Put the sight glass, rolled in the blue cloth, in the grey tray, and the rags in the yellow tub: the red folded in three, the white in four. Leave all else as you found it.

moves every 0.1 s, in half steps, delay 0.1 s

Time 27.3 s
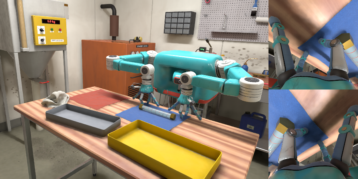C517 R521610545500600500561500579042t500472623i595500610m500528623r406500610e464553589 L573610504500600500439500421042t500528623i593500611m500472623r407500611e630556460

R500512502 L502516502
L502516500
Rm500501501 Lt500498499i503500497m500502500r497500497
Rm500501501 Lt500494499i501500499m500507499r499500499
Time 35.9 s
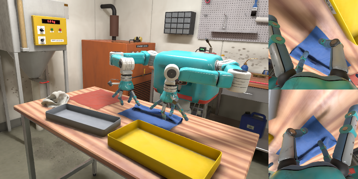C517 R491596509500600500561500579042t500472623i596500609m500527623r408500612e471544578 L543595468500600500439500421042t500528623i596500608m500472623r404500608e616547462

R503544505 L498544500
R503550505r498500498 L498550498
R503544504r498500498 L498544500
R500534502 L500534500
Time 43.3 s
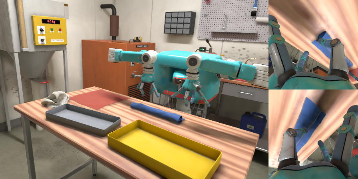C517 R522589533500600501577499564043t500472623i595500610m500528623r407500612e469539582 L573584486500600501438501421042t500528623i596500608m500472623r404500609e639540459

R537488441498542500500 L536456405
R537488441500542500500 L534458405498502500500
R535488442500540500500 L534458405
R532488447498538500500 L533460412
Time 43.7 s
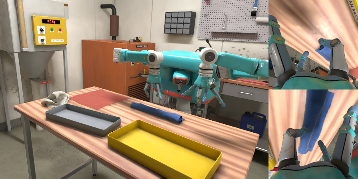C517 R529587520500600501593500537043t500472623i595500610m500528623r407500612e478538571 L580575465500600501437500422042t500528623i596500608m500472623r404500609e651536460

R526490458498532500500 L526466429500502500500
R520492469500522500500 L519474451
R511496485500512500500 L509486476
L505494493
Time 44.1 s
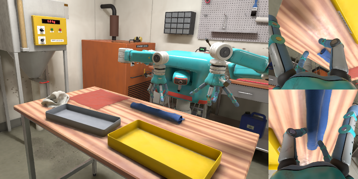C517 R535586510500600501599500514043t500472623i595500610m500528623r407500612e487537563 L586568449500600501436501423042t500528623i596500608m500472623r404500609e655534461

hold
hold
Rr498500498
Rt500494502i499500501m500506502r501500501
Rt500480504i492500506m500521504r508500505
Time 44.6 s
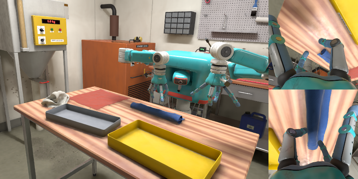C517 R535586510500600500599500512043t500472623i594500610m500528623r408500612e487537563 L586568448500600501436500423042t500528623i596500608m500472623r404500609e655534461

Rt500466502i483500510m500533502r515500508
Rt500463498i480500511m500536499r517500509
Rm500528496
Rt500487496
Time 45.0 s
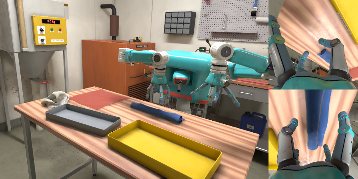C517 R535586510500600500599500513113t500435626i578500621m500562626r423500621e487537563 L586568448500600501436500423042t500528623i596500608m500472623r404500609e655534461

Rt500495498i497500502
hold
R500500500t500504500i494500501m500497500r505500501
R500518502t500506500m500495500r506500500
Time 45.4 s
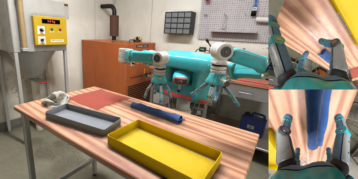C517 R535586510500600500599500513126t500427623i573500623m500572623r427500623e487537563 L586568448500600501436500423042t500528623i596500608m500472623r404500609e655534461

R500538502t500509500i492500500m500492500r509500500
R499552504t500509500i492500500m500491500r509500500
R499556504t500504502i493500502m500493502r507500502
R499554504t500498500i499500500m500499500r502500500e495528503
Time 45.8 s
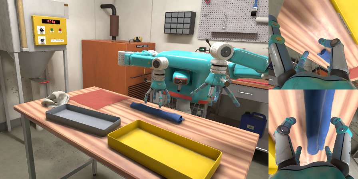C517 R535595510500600500599500513111t500438623i563500624m500563624r437500623e486541563 L586568448500600501436500423042t500528623i596500608m500472623r404500609e655534461

R498546502t500505499i496500499m500497499r503500499e496520503
R498538502t500508499i493500499m500493499r502500499
R500532500t500506499i498500499m500498499r503500499
R500528500i497500500m500496500r505500500
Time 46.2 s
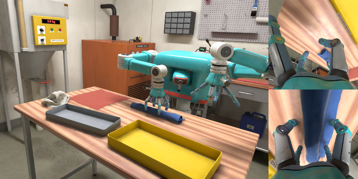C517 R535604510500600500599500513103t500442623i558500624m500559624r441500623e486546563 L586568448500600501436500423042t500528623i596500608m500472623r404500609e655533461

R500522502t500501500i498500500
R502512502m500497500r503500500
Rt500503500i492500500m500492500r508500500
Rt500512500i481500499m500481499r520500499
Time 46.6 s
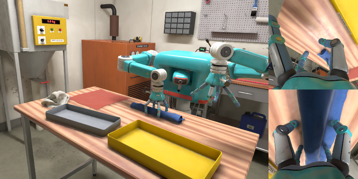C517 R535610510500600500599500513097t500445623i555500624m500555623r445500623e486549563 L586568448500600501436500423042t500528623i596500608m500472623r404500609e655533461

Rt500502500i497500500m500497500r504500500
Rt500509500i489500499m500488499r512500499
Rt500499500i496500500m500496500r504500500
Rt500501500i495500500
